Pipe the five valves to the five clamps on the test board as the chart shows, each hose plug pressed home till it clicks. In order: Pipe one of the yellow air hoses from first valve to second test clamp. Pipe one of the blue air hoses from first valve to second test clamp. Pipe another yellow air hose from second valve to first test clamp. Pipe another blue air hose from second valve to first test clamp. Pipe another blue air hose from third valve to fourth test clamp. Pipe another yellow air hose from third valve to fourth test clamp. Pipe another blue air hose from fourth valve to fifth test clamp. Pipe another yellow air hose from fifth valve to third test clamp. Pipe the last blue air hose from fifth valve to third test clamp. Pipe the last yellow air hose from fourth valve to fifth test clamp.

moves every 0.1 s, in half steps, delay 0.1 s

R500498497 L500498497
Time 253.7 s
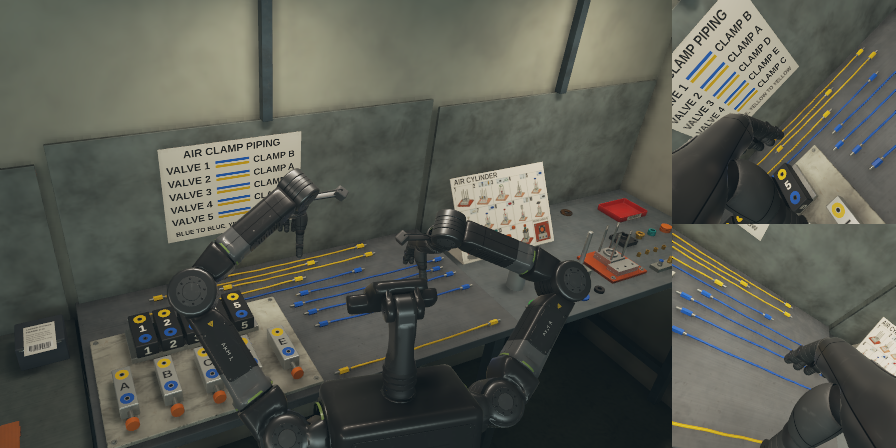C531 R562710553500600500477500597096t515488623i521606624m504606625r487607622l472604602e641691522 L485689554500600500523500403096t515512623i521394624m504394625r487393622l472396602e439678483

L500500497
R499500499
Re503494497 Le497494497
Re504488496 L499498499e496488496
Re507484495 Le494484495
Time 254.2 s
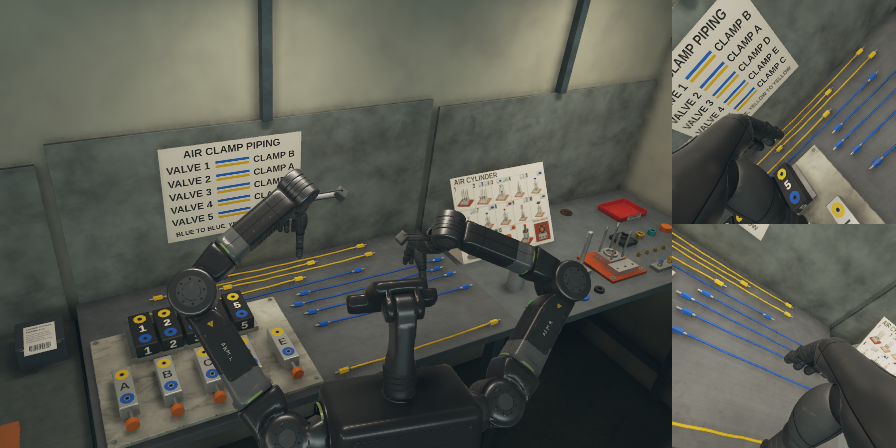C531 R562710554500600500477500597096t515488623i521606624m504606625r487607622l472604602e641690522 L485689554500600500523500403096t515512623i521394624m504394625r487393622l472396602e438677483

Re507484495 Le494484495
Re507482493 L499502499e493482493
R500502500e507478493 Le493480493
Re508476491 Le494476492
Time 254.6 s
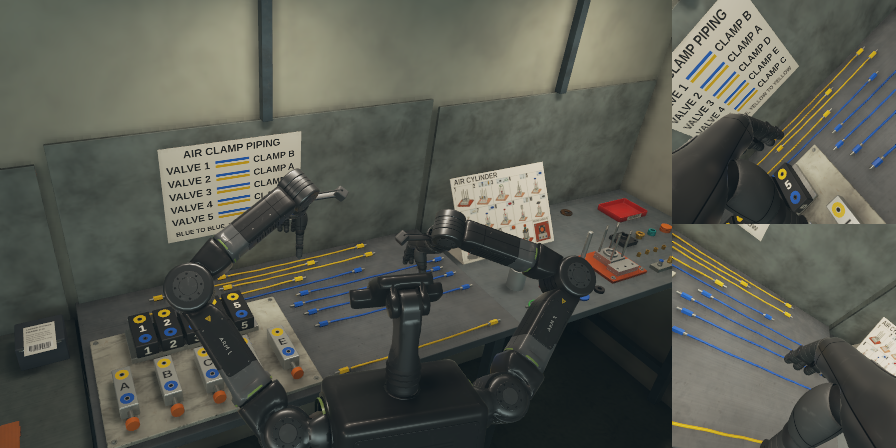C531 R562710553500600500477500597096t515488623i521606624m504606625r487607622l472604602e643686521 L485689554500600500523500403096t515512623i521394624m504394625r487393622l472396602e437674481

Re508474491 Le494474492
Re507474493 Le494474492
Re507474493 L501498499e494474492
R500500497e505476494 Le494476495
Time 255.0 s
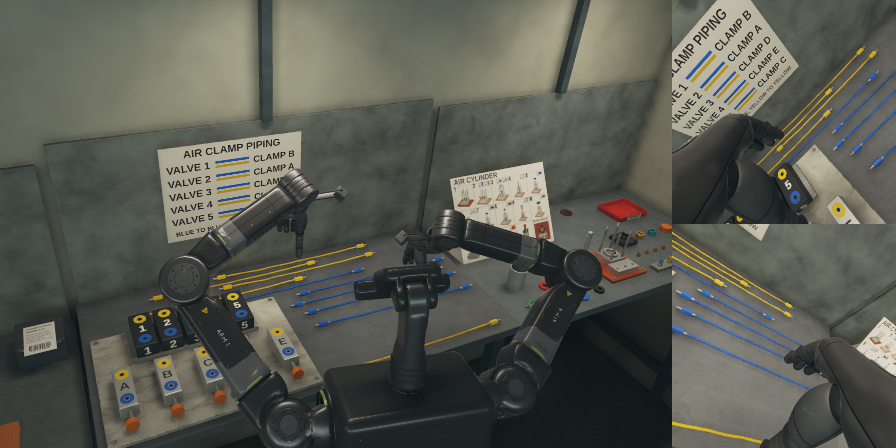C531 R562710554500600500477500597096t515488623i521606624m504606625r487607622l472604602e644681519 L485689554500600500523500403096t515512623i521394624m504394625r487393622l472396602e436668479

Re505474494 Le494476495
R500498497e505472494 Le493474493
Re504472496 Le494472492
Re504472496 Le495472493
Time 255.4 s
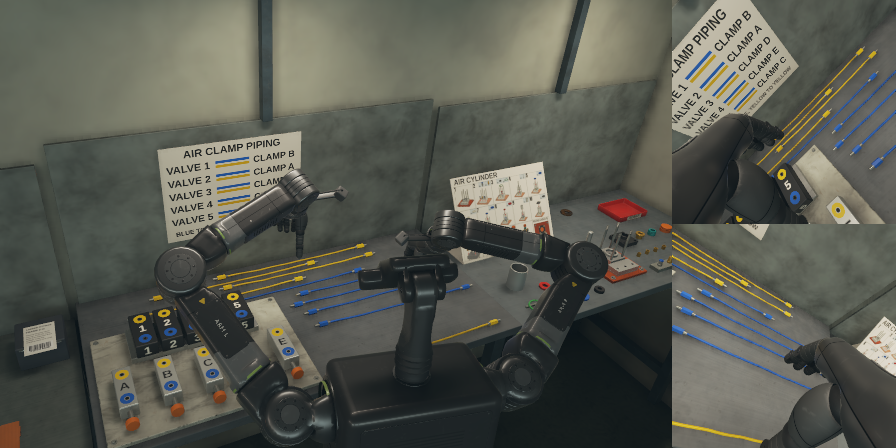C531 R562710554500600500477500597096t515488623i521606624m504606625r487607622l472604602e645675517 L485689554500600500523500403096t515512623i521394624m504394625r487393622l472396602e434663478

R500498497e504472496 L500498497e494474495
Re503472497 Le494472495
Re503470497 Le494470495
R500498497e503468497 Le494470495
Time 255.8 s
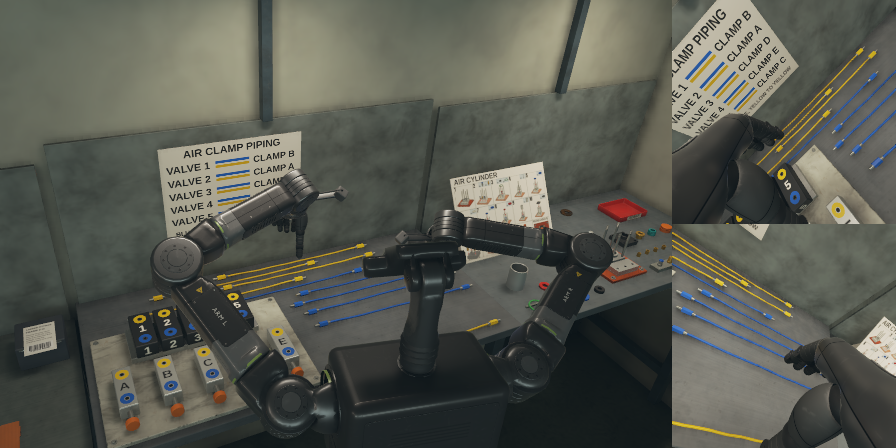C531 R562710554500600500477500597096t515488623i521606624m504606625r487607622l472604602e646669517 L485689554500600500523500403096t515512623i521394624m504394625r487393622l472396602e433657477

Re503472497 L500496497e496472496
Re501478499 Le497478497
R500496497e500484500 Le497484497
Re500488500 Le499488499
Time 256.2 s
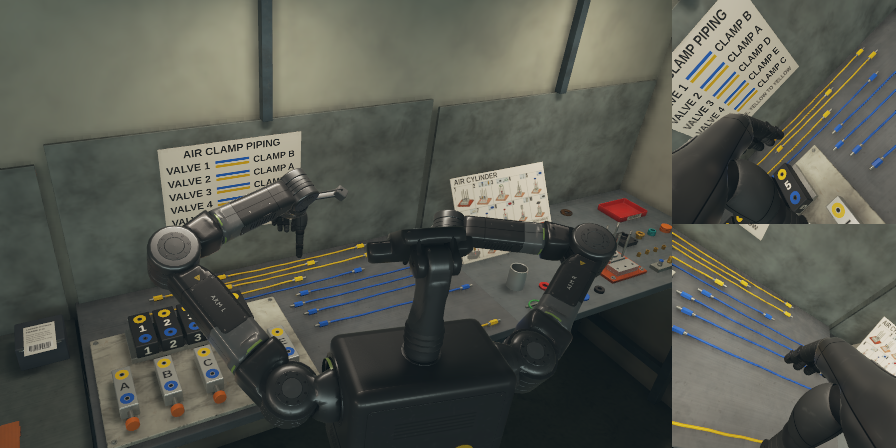C531 R562710553500600500477500597096t515488623i521606624m504606625r487607622l472604602e646664516 L485689554500600500523500403096t515512623i521394624m504394625r487393622l472396602e433651476

Re500490500 Le499490499
hold
hold
hold
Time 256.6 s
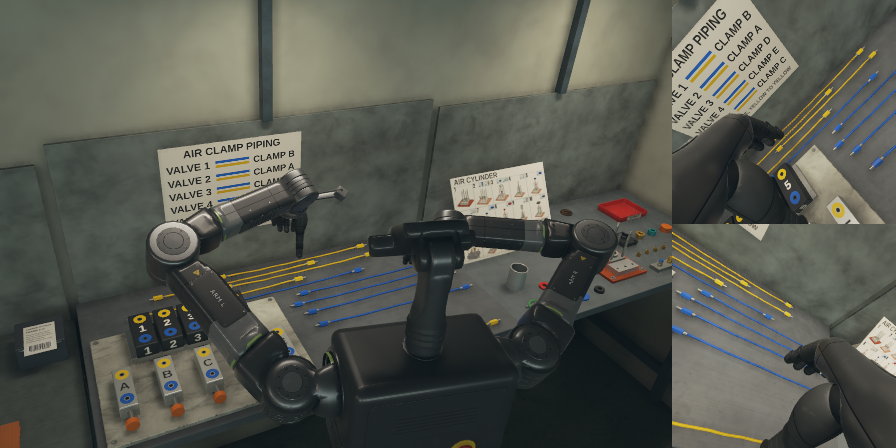C531 R562710553500600500477500597096t515488623i521606624m504606625r487607622l472604602e646662516 L485689554500600500523500403096t515512623i521394624m504394625r487393622l472396602e432649476

hold
hold
Li499500500m500504500
L500496497i498500500m500524497r500516501l500505502
Li496500500m501551480r500543492l502529507
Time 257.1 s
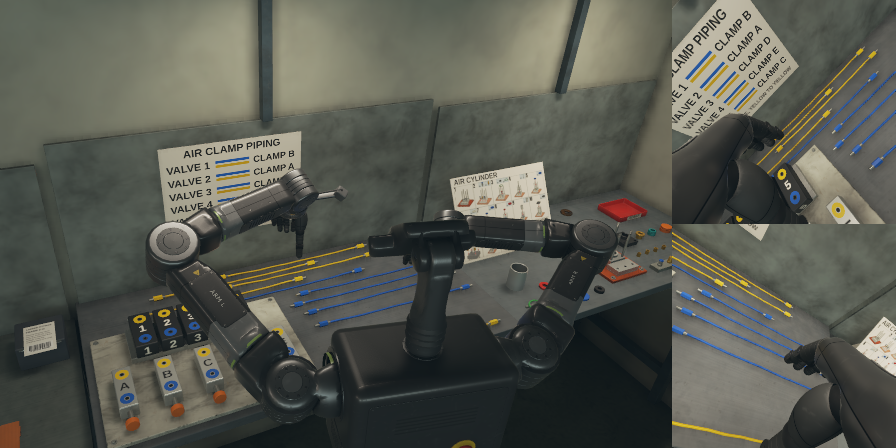C531 R562710553500600500477500597096t515488623i521606624m504606625r487607622l472604602e646662516 L485689554500600500523500403096t515512623i521394624m504396625r487394622l472396602e432649476

Li495500500m502555456r502562465l506558491
Lm502535456r503548448l507559463
Lm501512473l505533455
Lm500503492l501507468
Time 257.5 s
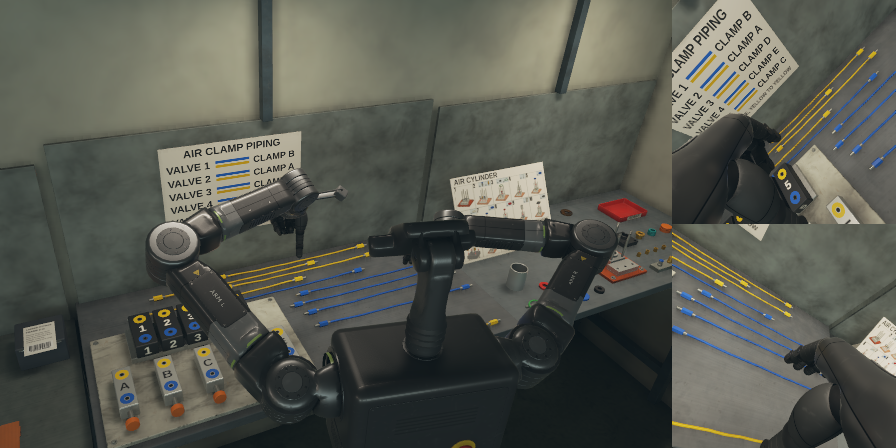C531 R562710553500600500477500597096t515488623i521606624m504606625r487607622l472604602e646662516 L485689554500600500523500403072t515512623i516396624m506455581r490459580l479461583e432649476

Lm500501495l500499489
Lr500500495l500500495
Ri499500500m500496500
Ri497500500m500476497r500484501l500495502 Lr500500498
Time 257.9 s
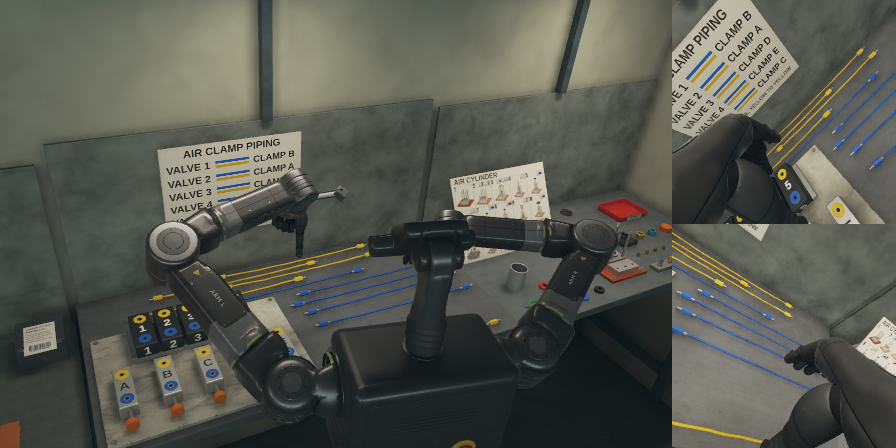C531 R562710553500600500477500597096t515488623i521606624m504606625r487607622l472604602e646662516 L485689554500600500523500403071t515512623i515396624m506456575r490460568l479461561e432649476

Ri496500500m501449480r500456492l502471507 Lr500500499
Ri495500500m502445456r502438465l506442491
Rm502465456r503452448l507441463
Rm501488473r502478457l505467455
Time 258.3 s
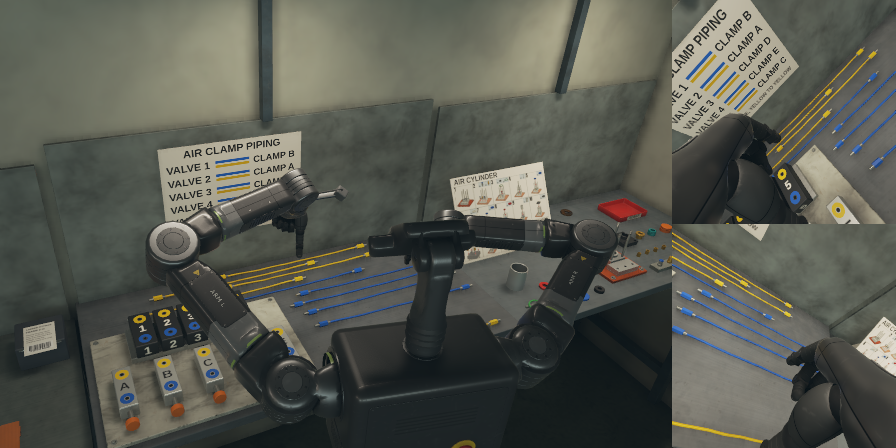C531 R562710553500600500477500597074t515488623i516605624m505549594r488550601l475558604e646662516 L485689554500600500523500403071t515512623i515396624m506456574r490460566l478461560e432649476

Rm501497492l501493466
Rm500499495r500500495l500500489
Rr500500498l501500498
Rr500500498l500500498
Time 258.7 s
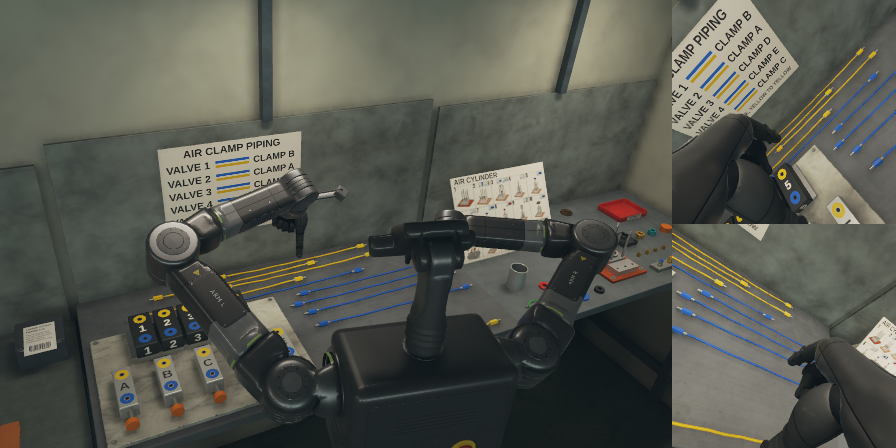C531 R562710553500600500477500597072t515488623i515605624m506543576r490540569l479538562e646662516 L485689554500600500523500403071t515512623i515396624m506456574r490460566l478461560e432649476

Rr500500498l500500498
R500498500t500502501i500492502r500501498l500500498 Lt500498501i500502501
R499502510503500494500t500507502i500487502 L495508503500500506500t500493501i500508501
R498506523504500487500t500512501i500484501 L485524511498500511500t500488501i500512501
R498514541505500480500t500513501i500488500 L474542523495500520500t500486501i500512500
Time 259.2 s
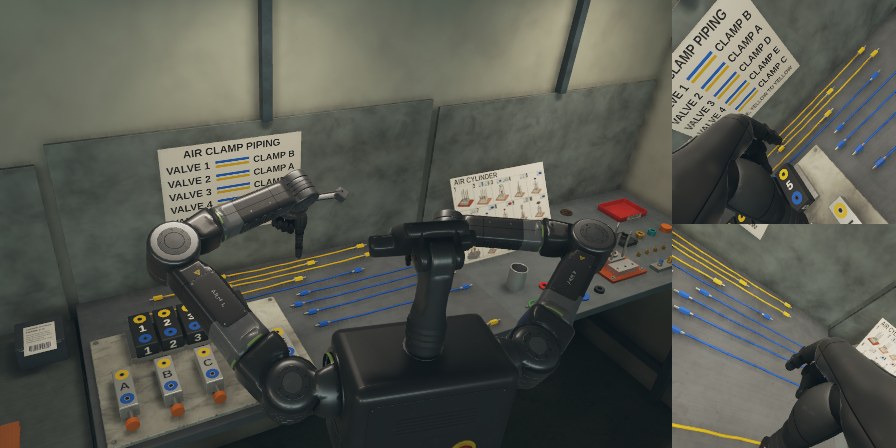C531 R562711555503600501477500597063t515492624i515595626m506544574r490540567l479539560e646662517 L484690555497600500523500403065t515509624i515402626m506456574r490460566l478461560e433650476

R496520558507500474500t500510500i500490500 L465556533494502527500i500511500
R497524567508498470500i500488500 L461564538493502532500i500511500
R497524567510498468500t500503498i500488500e439490529 L461564538493500532500t500497498i500512500e527510535
R498522565510498468500t500508500i500489500 L462564536493500532500t500492500i500511500e527514535
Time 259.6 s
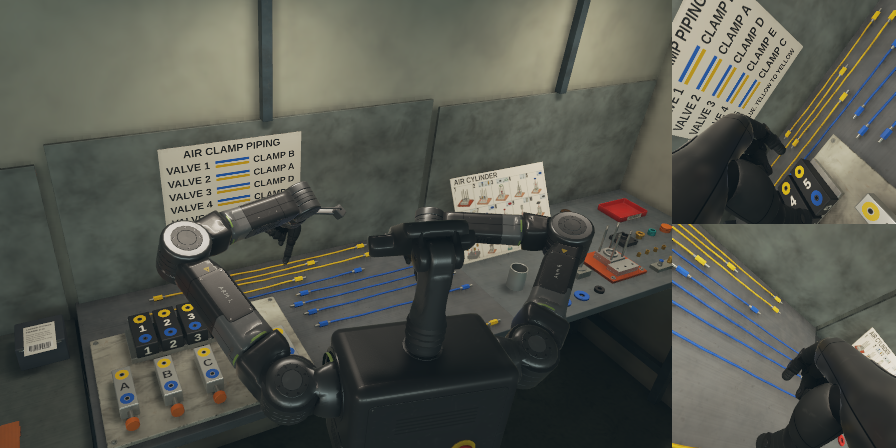C531 R562715568522598505477501597043t515504625i515580626m506544574r490540567l479539560e637661522 L476702562478597495522500402044t515496625i515417626m506456574r490460566l478461560e436652482

R498522565511500467500t500511500i500488500 L464562535493502532500t500489500i500512500e529518537
R496524564510500468500t500511500i500495500 L464566535493502532500t500489500i500511500e532522536
R496524564508500470500t500510500i500495500 L464562535495502530500t500491500i500506500
R499520552507498474500t500510500 L469554529496502526500t500490500i500504500
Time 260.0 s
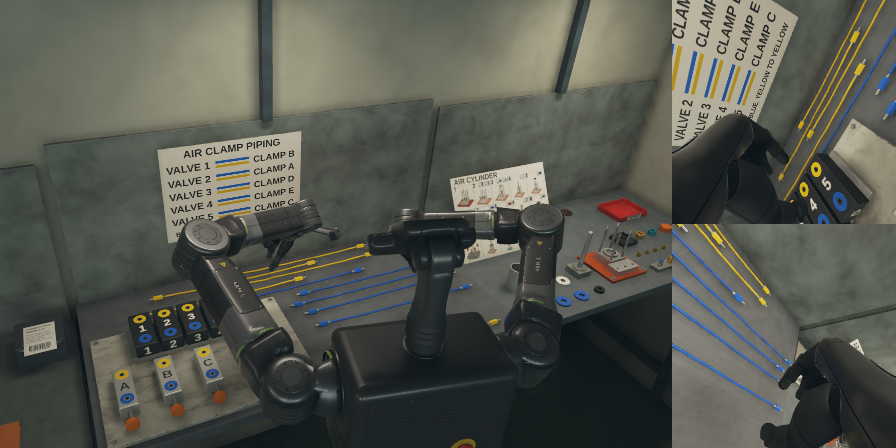C531 R563720582543590510477501597026t515515625i515569626m506544574r490540567l479539560e623660528 L468716570457590490521500402026t515485625i516431626m506457574r490460566l478461560e442656489

R499514537507498480500t500511500 L477538520497500519500t500490500
R500506518t501508498i501490497m500500499r500500499l500500499 L489518509499500510500t500493499i500510498m500500499l500500499
R499498504503500497500t500501500i500499500m500500501 L497504500t500499500i500501500m500500501
Rt500503499i500497499m500500501 Lt500498500m500500501
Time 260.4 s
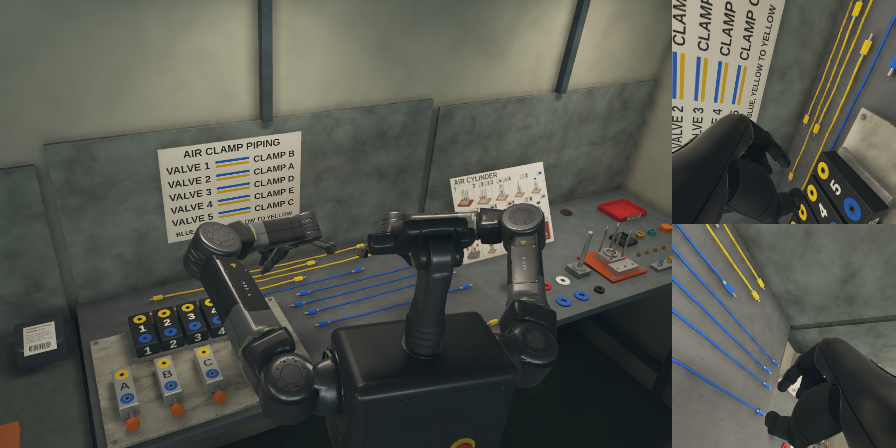C531 R563723590554583513476500597011t516527624i516563624m506543574r490540566l479539559e615662531 L463723574447584489521500402013t515474624i516437625m506457574r490460566l478461560e447660494

Rt501514497i501489497m500500498r500500498l501501499 Lm500500501
R501498499t499500500i500501500m500500499r500500501l500500501 L499498499
Rt499498501i499505501m500500501r500500501 Li499499500
Rm500500501l500500501
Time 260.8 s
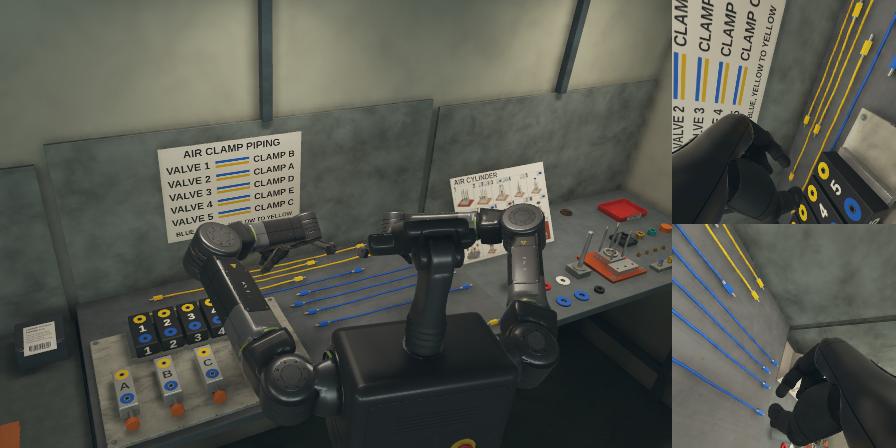C531 R563723590554583513476500597005t515532623i516559624m506543573r490540566l479539559e615662531 L463723574447584489521500402013t515473625i516434626m506457575r490460566l478461559e447660494

Rt500498501 L500496497
R501496496
hold
hold
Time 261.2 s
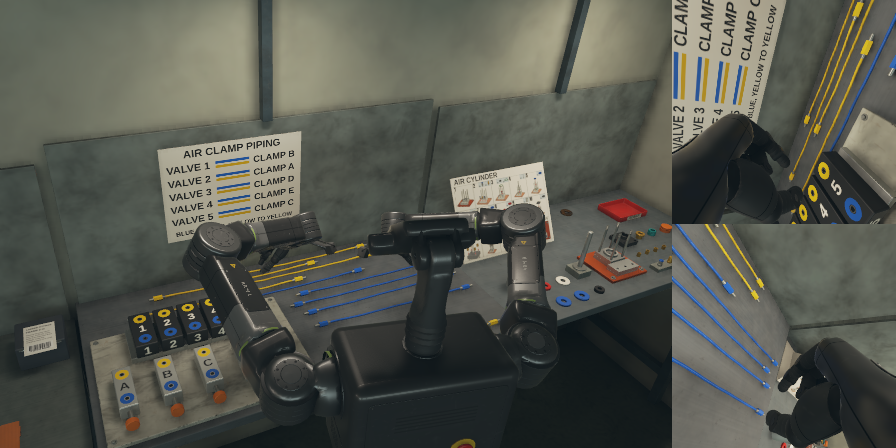C531 R563723589554583513476500597012t515527625i515565625m506544574r490540566l479539560e615662531 L463723574447584489521500402013t515473625i515434626m506457575r490460566l478461559e447660494

hold
L500498497 B502501502
B510505507
B522511515
B532516523
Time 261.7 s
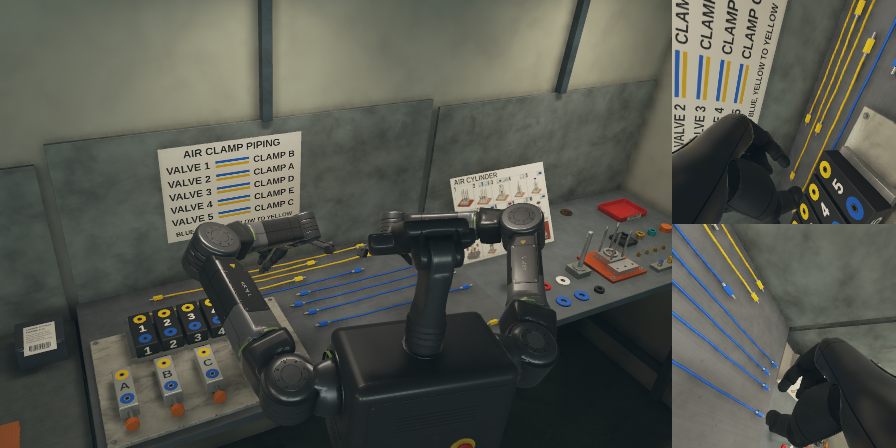C531 R561722590553583514475500597012t515527625i515565625m506544574r490540566l479539560e613662533 L461722574447584489522501402013t515473625i515434626m506457575r490460566l478461559e445660495

B541521530
B547524535
B548525536
B548525535
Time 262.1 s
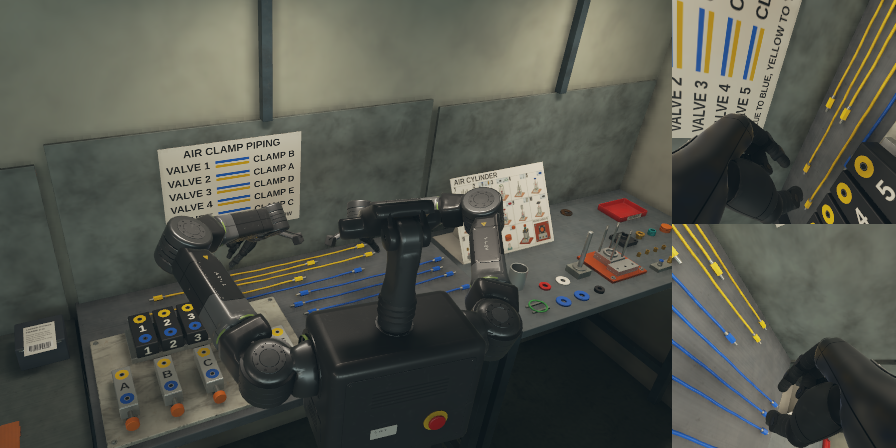C531 R535723606552583518467500594012t515527625i515565625m506544574r490540566l479539560e592662552 L437723581448584484530500405013t515473625i515434626m506457575r490460566l478461559e428661500

B543522531
B536518526
B526513520
B515508511
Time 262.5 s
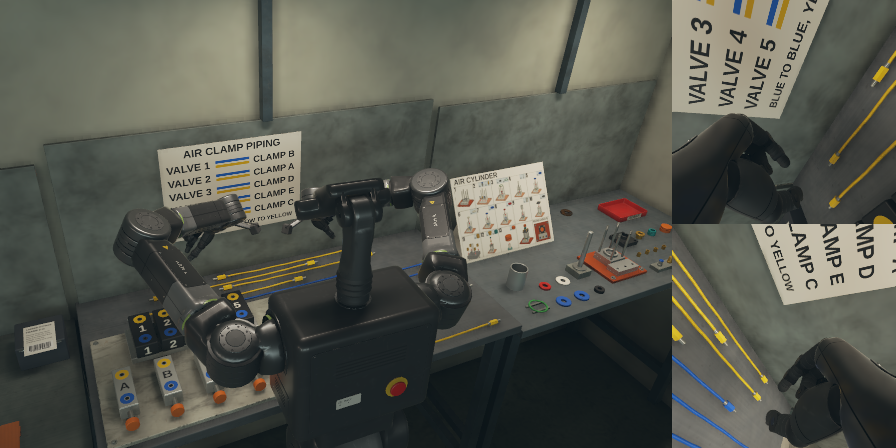C531 R504723621551583523458500591012t515527625i515565625m506544574r490540566l479539560e567661572 L409723586450584479539500408013t515473625i515434626m506457575r490460566l478461559e408660504

hold
hold
hold
hold
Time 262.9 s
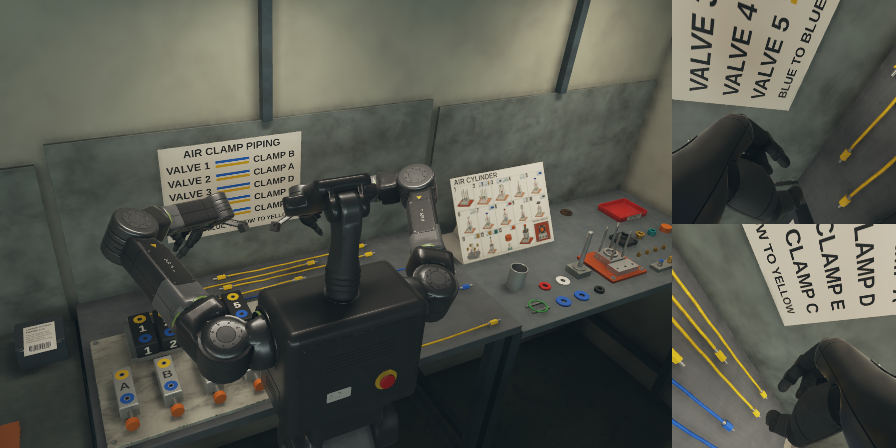C531 R499722622550583524456500590012t515527625i515565625m506544574r490540566l479539560e562661576 L404723586451584478541500409013t515473625i515434626m506457575r490460566l478461559e404660505

hold
hold
hold
hold
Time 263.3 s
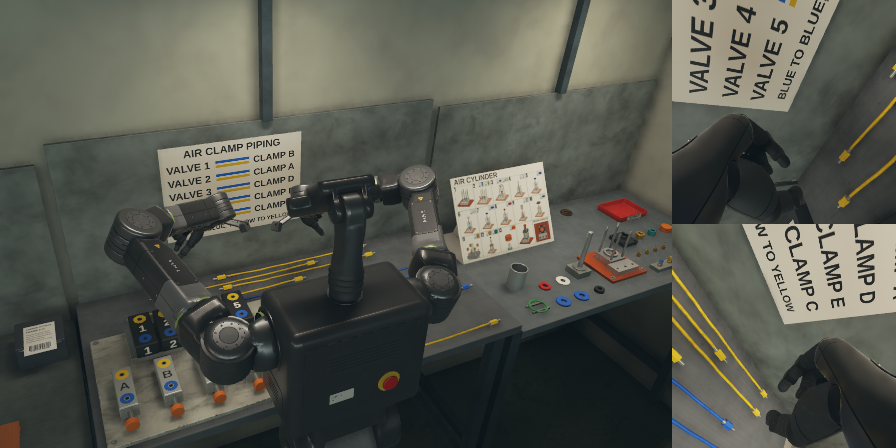C531 R499723623550583524456500590012t515527625i515565625m506544574r490540566l479539560e561662576 L404723587451584478541500409013t515473625i515434626m506457575r490460566l478461559e405660505

hold
hold
R495510512504500493500 L490510505497500506500
R487526529508500485500 L477526511494500513500
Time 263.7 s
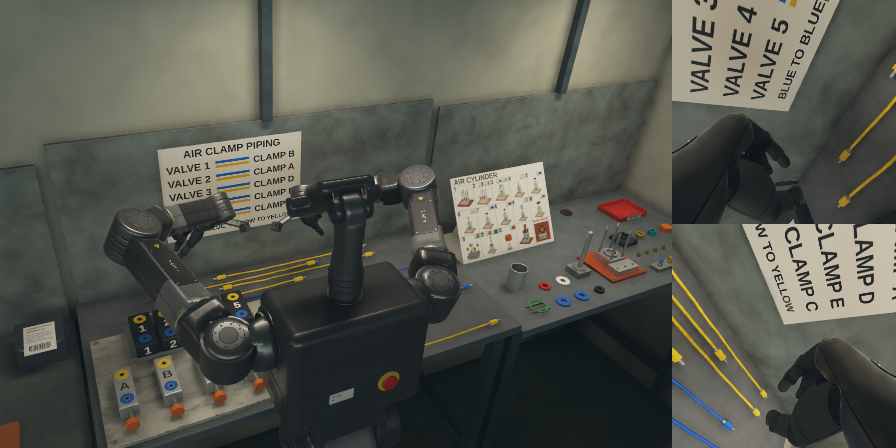C531 R499723622550583524456500590012t515527625i515565625m506544574r490540566l479539560e561662576 L404723586450584478541500409013t515473625i515434626m506457575r490460566l478461559e404660505

R481542548512498478500 L463542518490500523500
R478554561514498472500 L453554522487500529500
R478564564515498471500 L450562525486500531500
R478570561517498472500 L452570524486500531500
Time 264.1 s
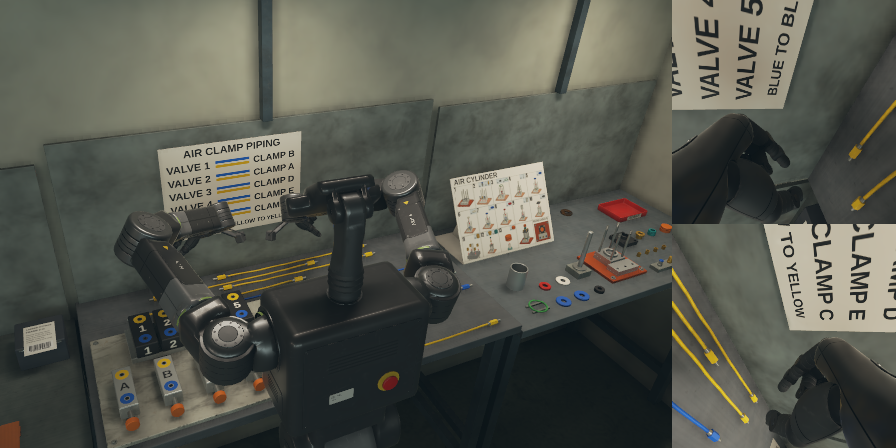C531 R496731632561573530456501590012t515527625i515565625m506544574r490540566l479539560e550668576 L397731590439574473541500409013t515473625i515434626m506457575r490460566l478461559e409666511

R483578549514496478500e436594491 L461578519490502523500e527590532
R489586536510498482500e450604487 L471586514492502517500e521608519
R499576526507498490500 L479576508496502513500e518594510
R498554517505498494500 L486556504498502509500e519564509
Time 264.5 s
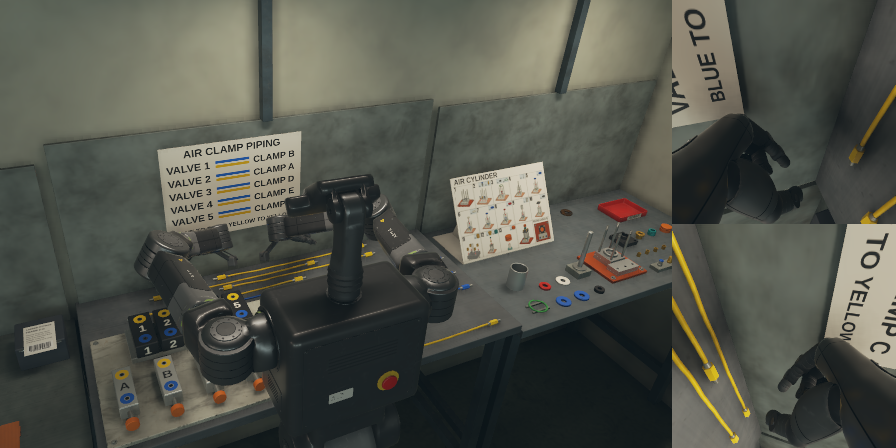C531 R493747643573559536455501590012t515527625i515565625m506544574r490540566l479539560e536685575 L387746595428561467541499409013t515473625i515434626m506457575r490460566l478461559e415683518

R500526508 L494528500
R500510500 L500508497501500501500
L501498499
hold
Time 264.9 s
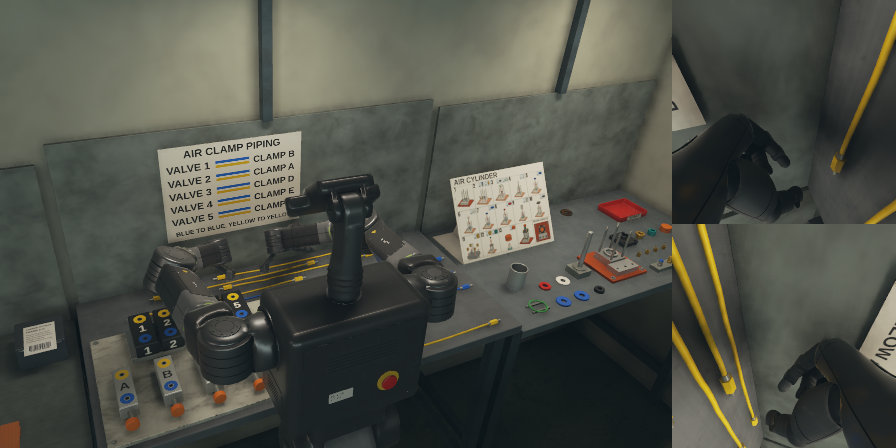C531 R492754646574556537455500589012t515527625i515565625m506544574r490540566l479539560e531692572 L385754595425557467540500408013t515473625i515434626m506457575r490460566l478461559e417691518

L501498499
hold
hold
L503496497
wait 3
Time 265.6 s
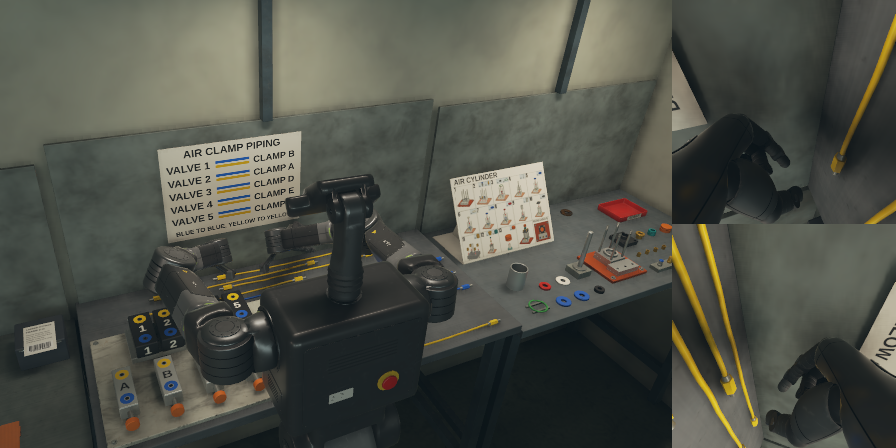C531 R492754646574556537455500589012t515527625i515565625m506544574r490540566l479539560e531692572 L386754595425557467540500408013t515473625i515434626m506457575r490460566l478461559e417691518

R500520500503502500500 L499520499500498500500
R500544500503504500500 L497544497501494501500
R500560500501506501500 L497558497501494501500
R501554501 L497554497501494501500
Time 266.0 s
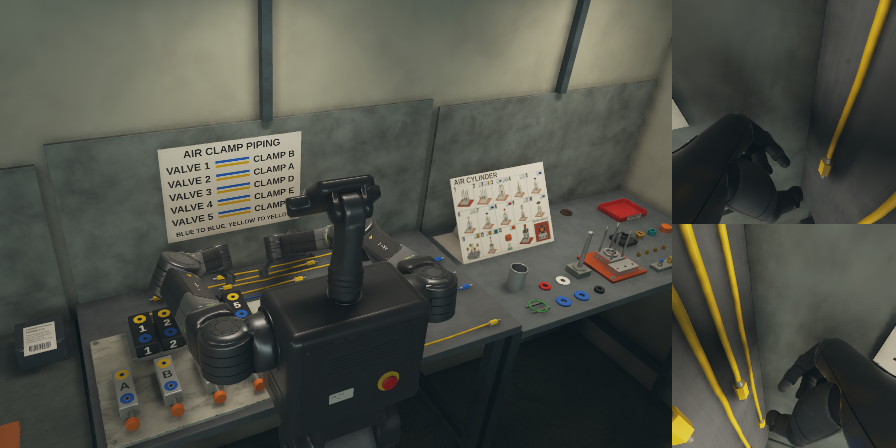C531 R492760646575556537457499590012t515527625i515565625m506544574r490540566l479539560e529696571 L385760595426557465543501410013t515473625i515434626m506457575r490460566l478461559e419695519

R500548500501502501500 L500548497
R501538499 L503540497
R501528496 L503528497
R501518496 L501518499
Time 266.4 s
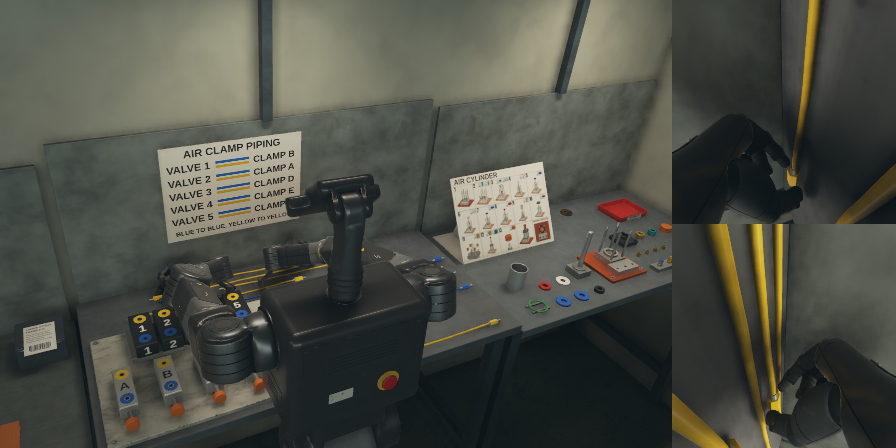C531 R492770647575556535458498591012t514527625i515565625m506544574r490540566l479539560e523706566 L385770595426557464545501411013t515473625i515434626m506457575r490460566l478461559e426704520

R503514497 L501510499
R504510498t505499500
Rt506499500i500501500
Rt507499500
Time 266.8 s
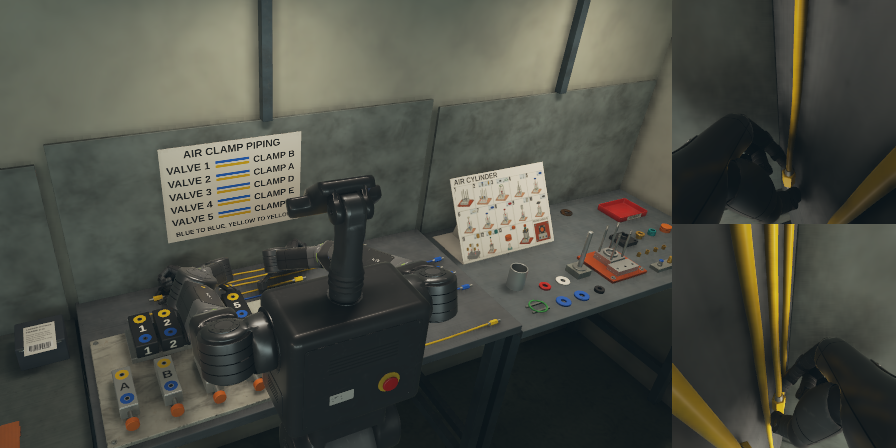C531 R492771647575556536458498591011t511528624i515566625m506544574r490540566l479539560e521708564 L385771595426557464545502411013t513473624i515434626m506457575r490460566l478461559e428706521

Rt508499501 Lt503500500
R504508498t505504501i500497501 Lt502494500i501505500
R504506498 L501504496
Rt504505500i500496500 Li501506500
R506504500t504507500i501493500 L500504497t501494500i501508500
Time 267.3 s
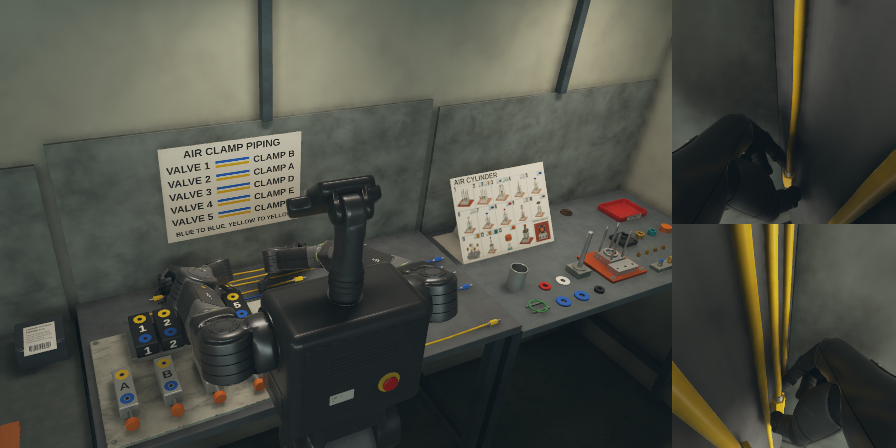C531 R492771647575556536458498591011t511529624i515565626m506543574r490540566l479539560e521708564 L385771595426557464544502410010t514470625i515435626m506457575r490460566l478461559e428706521

Rt503506500i501493500 L503502497t501495500i501508499
Ri501492499 Lt501495500i501509499
R505504497t501501499i501494498 L501502496t501494498i502511497m500500499
R505502497t502513495i503483494m500500499r500500498l500500499 Lt502482493i504523491m500500497r500499498l501499498
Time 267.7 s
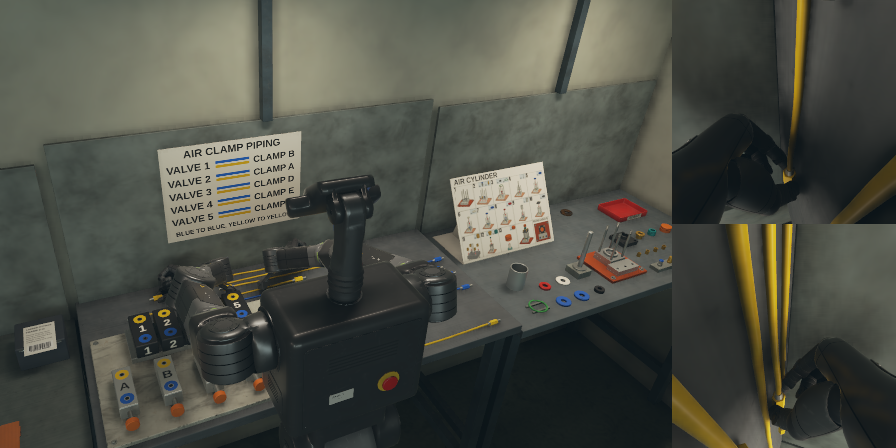C531 R492771647575556536458497591004t514534625i515562627m506543574r490540566l479539560e522708564 L385771596426557464544502410004t514466625i515438627m506457575r490460566l478461559e427706521

Rt504525490i506472488m500500497r500500497l501500497 Lt504471487i507534484r500500497
Rt505533484i507465482 Lt505467484i507536481m500500497r500500497l501499497
Rt505532485m500500497r500500497l501501497 Lt505467484m500500497r500500497
Ri507467483m500500497r500500497l501500497 Li507534482m500500497r500500497l500500498
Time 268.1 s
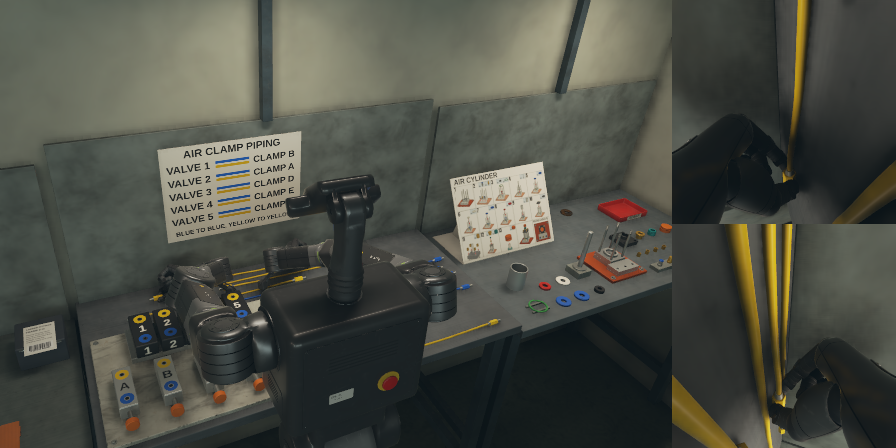C531 R492771647575556536458498591001t514536624i516559626m506544572r490540564l479539557e523707565 L385771596426557464544502410000t515464624i516442626m506456572r490460563l479460557e427706521

Rm500500497l500500498 Lm500500497r500500497l500500498
Rt504531485m500500497r500500497l500500498 Lm500500497r500500497l500500498
hold
R501500496m500500497r500501497l500501498 L503500494m500500497r500499497l500499498
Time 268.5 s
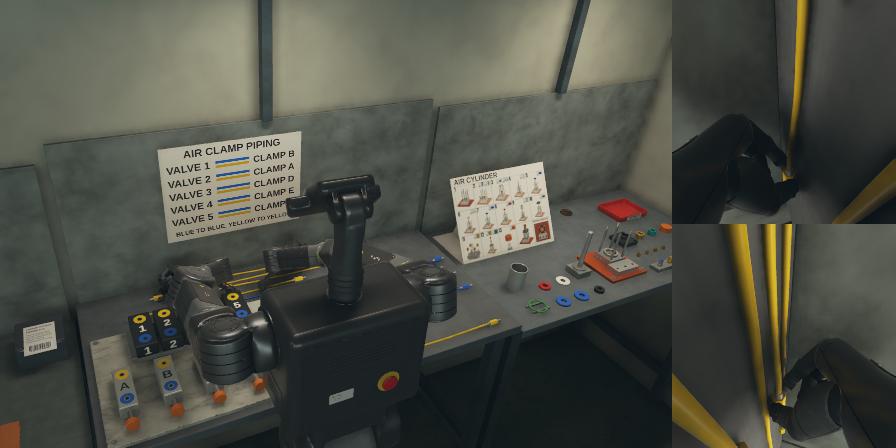C531 R492771647575556536458498591000t515536624i516559626m506544568r490540560l479540554e523707565 L385771596426557464544502410000t515464624i516441626m506456568r491460559l479460554e427706521

R503488497497500500500 L504488496500500497500
R503472497494500500500 L505474494500500494500m500500497l500499498
R506456503491500508500t503528487i506470485m500500497r500501498l500501498 L512458489504500490500t503471486i506531484m500500497r499499499l500499498
R510450504488498519500t502520492i504478491 L521454476508498483500t501479492i504524490r499499499
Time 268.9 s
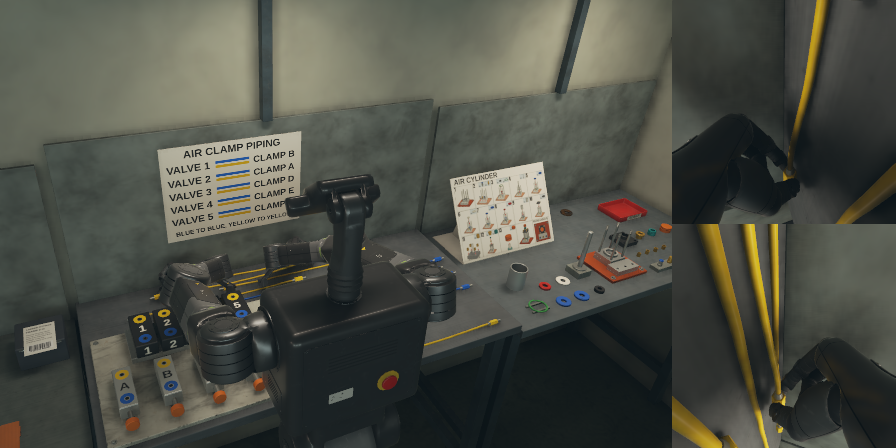C531 R492768647574557535458500591000t515536624i516559626m506544566r490541558l478541553e524705566 L385768595427559464544500410000t516464624i516442626m506456565r491459557l478459552e424703520

R517442508487496526500t501515494i503483493 L535448467513496474500t500485495i503518494m500499498r499499499
R520438507483496531500m500501498r499501499l500501499 L543444461515496471500t500482493i503521491r500499499
R522438506482496532500t501519493i503479492m500501499 L552442460518496468500t501478491i502524489r500498499e438450458
R521440503483496533500t502523491i504477490r500502499 L557446460517496467500t501474489i503527487e447456458
